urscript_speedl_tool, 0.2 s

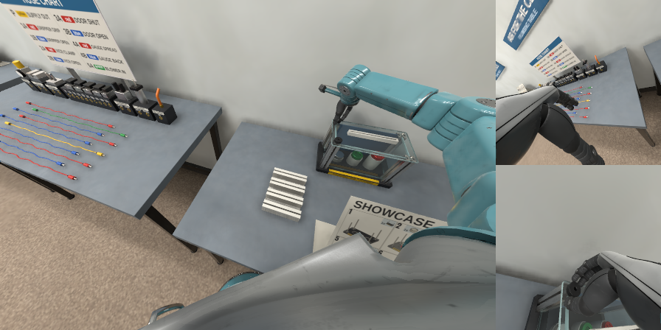R 382 429 581, 1 100 0, 72 0 69, 31, tips 15 24 124, 24 70 125, 6 70 125. L -480 177 142, 0 100 0, 34 0 -94, 96, tips 15 12 123, 21 -106 124, 4 -106 125. Base. Head -20 52. Camera 1390, 0 79 62, 100 0 0

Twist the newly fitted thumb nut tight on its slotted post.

speedl(in_tool([0.002, 0.001, 0.001, 0.01, 0.01, -1.79]), a=5) # right
rq_move(160) # right
set_thumb([0.000, 0.000, 0.000]) # right
set_index([0.000, 0.009, 0.000]) # right
set_middle([0.000, 0.000, 0.000]) # right
speedl(in_tool([0.000, 0.000, 0.000, 0.00, 0.00, 0.00]), a=5) # left
rq_move(0) # left
set_thumb([0.000, 0.000, 0.000]) # left
set_index([0.000, 0.000, 0.000]) # left
set_middle([0.000, 0.000, 0.000]) # left
set_base([0.000, 0.000, 0.00])
set_head([0.00, 0.00])
